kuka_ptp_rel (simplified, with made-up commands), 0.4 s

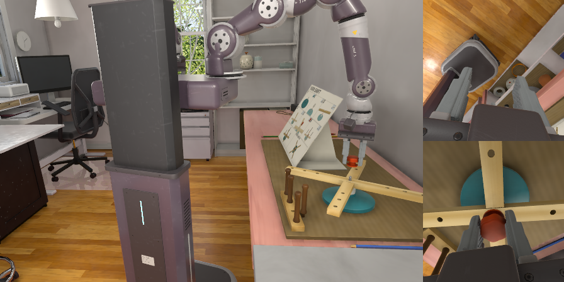R joints 89 60 4 102 1 14 -81, 71 -586 142, 0 0 -100, -15 -99 0, 31. L joints 0 26 15 105 0 34 39, 442 189 313, 0 0 -100, 64 -76 0, 56. Torso joints 828. Base. Camera -829 -474 472, 89 34 -30, 35 -94 -4

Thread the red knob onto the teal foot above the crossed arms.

R: PTP_REL {A1 0.17, A2 0.14, A3 0.22, A4 0.12, A5 0.04, A6 -0.47, A7 -0.21}
R: GRIP(25.3)
